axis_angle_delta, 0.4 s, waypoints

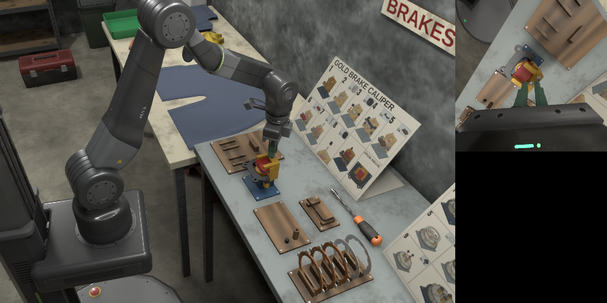R 567 92 140, 0 0 -100, 57 82 0, 13. Base. Camera 196 -799 970, 19 73 -66, 97 -23 2

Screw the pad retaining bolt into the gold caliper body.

position: 0.0 0.0 0.0; rotation: 0.00 -0.01 1.00 52.2
